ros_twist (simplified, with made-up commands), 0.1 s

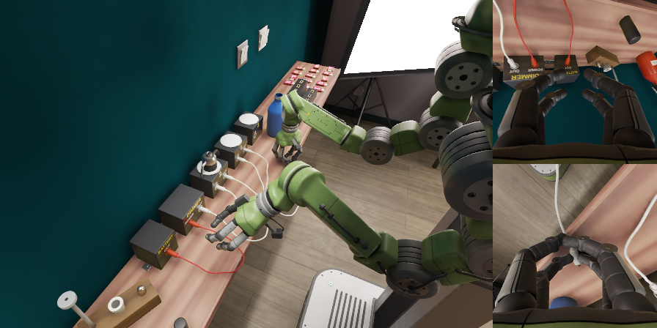R 479 -219 16, -1 -1 -100, 73 68 -1, 0, tips 19 -19 146, 18 -9 134, -18 11 144, -18 -10 144. L 494 290 169, 63 33 -70, -24 94 23, 26, tips 19 21 146, 18 -21 147, -18 -21 146, -18 20 147. Base. Camera 276 621 766, 30 -67 -68, -91 -42 2

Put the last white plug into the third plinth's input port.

right_twist: {linear: {x: 0.035, y: -0.049, z: 0.067}, angular: {x: 0.00, y: 0.00, z: 0.00}}
right_gripper: {position: 0.000}
right_thumb: {thumb_x: 0.000, thumb_y: 0.000, thumb_z: 0.000}
right_index: {index_x: 0.000, index_y: 0.000, index_z: 0.000}
right_middle: {middle_x: 0.000, middle_y: 0.000, middle_z: 0.000}
right_ring: {ring_x: 0.000, ring_y: 0.000, ring_z: 0.000}
left_twist: {linear: {x: 0.005, y: 0.000, z: -0.003}, angular: {x: 0.00, y: 0.00, z: 0.00}}
left_gripper: {position: 0.026}
left_thumb: {thumb_x: 0.000, thumb_y: 0.000, thumb_z: 0.000}
left_index: {index_x: 0.000, index_y: 0.000, index_z: 0.000}
left_middle: {middle_x: 0.000, middle_y: 0.000, middle_z: 0.000}
left_ring: {ring_x: 0.000, ring_y: 0.000, ring_z: 0.000}
cmd_vel: {linear: {x: 0.000, y: 0.000}, angular: {z: 0.00}}
